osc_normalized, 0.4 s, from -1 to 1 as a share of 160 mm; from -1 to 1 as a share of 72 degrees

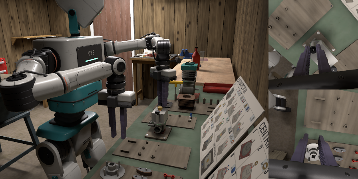R 385 -215 96, 0 0 -100, 100 3 0, 29. L 473 74 130, 0 0 -100, 84 -54 0, 18. Base. Camera 732 -863 480, -38 88 -28, 92 39 -3

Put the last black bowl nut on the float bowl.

[0.000, 0.000, 0.000, 0.000, 0.000, 0.000, 0.55, -0.002, 0.001, -0.001, 0.001, -0.001, -0.652, 0.88, 0.000, 0.000, 0.000]
